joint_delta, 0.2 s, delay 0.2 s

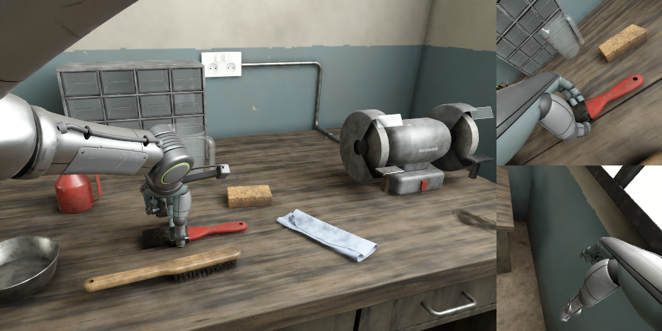R joints 14 53 121 45 -88 28, 568 -452 273, 0 0 -100, 100 0 0, 114, tips 18 -13 147, 25 124 148, 5 125 149, -15 125 145, -33 123 122. L joints -31 56 103 17 -45 66, 307 694 17, 0 0 -100, -73 -68 0, 46, tips 18 -24 148, 28 -87 149, 8 -87 148, -12 -49 68, -26 -49 61. Torso joints 883. Camera -170 280 435, 81 43 -40, 47 -88 1

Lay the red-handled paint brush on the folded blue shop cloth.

R500501500501501500500 L483535530508489533485t501483497i500510498m500509498r500498499l500500499
